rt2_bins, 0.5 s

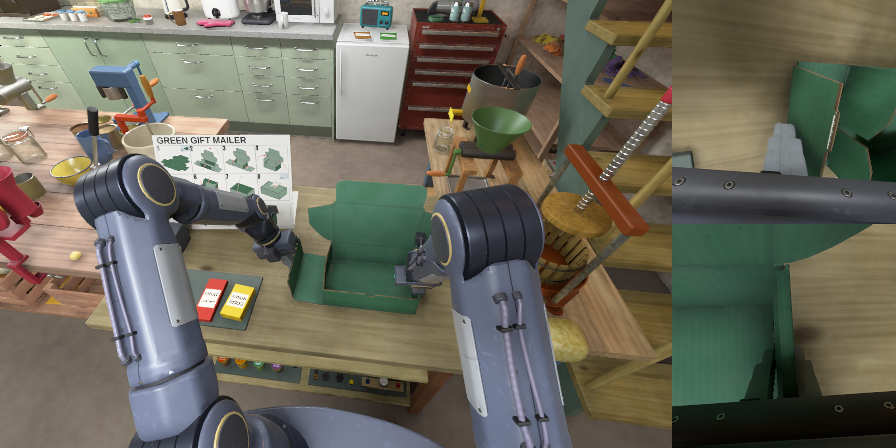R 545 -106 24, 47 -8 -88, 10 -98 14, 18. L 513 237 41, 3 -38 -92, 8 -92 38, 0. Base. Head 11 47. Camera 51 18 740, 67 14 -73, 20 -98 0

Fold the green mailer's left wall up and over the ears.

0 128 128 128 128 128 128 220 130 92 169 179 97 130 162 128 128 128 128 128
